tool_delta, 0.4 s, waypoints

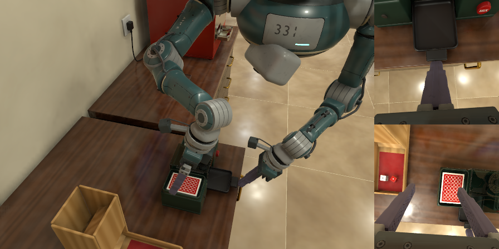R -21 557 442, -32 94 9, 27 0 96, 80. L 171 703 531, -48 87 13, 27 0 96, 0. Camera 733, 0 66 75, 100 0 0

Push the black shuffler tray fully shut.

R500500500 L507500504500500500501
